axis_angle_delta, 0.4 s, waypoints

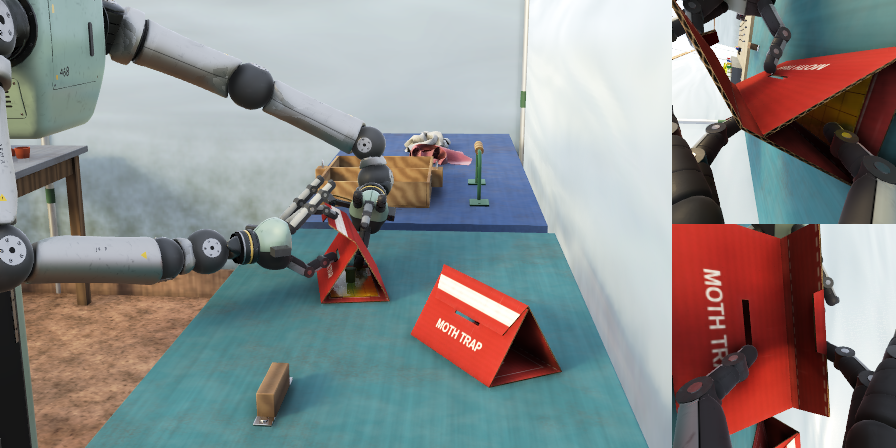R 570 31 917, 83 55 -3, 3 1 100, 60, tips 0 -37 145, 23 103 129, 0 41 146, -23 103 129. L 621 128 882, -5 -94 -35, -17 35 -92, 81, tips 0 50 145, 23 -102 130, 0 -49 147, -23 -103 129. Base. Camera 767 -1473 1319, -12 96 -24, 99 12 -2

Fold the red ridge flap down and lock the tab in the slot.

right position: -0.7 -0.1 -2.4; rotation: -0.12 0.98 0.14 12.0; gripper: 6.2; thumb: 0.0 -0.8 0.1; index: 0.0 0.0 0.0; middle: 0.0 -0.5 0.0; ring: 0.0 0.0 0.0
left position: -0.1 0.0 -0.5; rotation: -0.23 0.96 0.18 0.3; gripper: 9.3; thumb: 0.0 1.2 -0.1; index: 0.0 0.0 0.0; middle: 0.0 0.0 0.0; ring: 0.0 0.0 0.0
base: 0.0 0.0 0.0
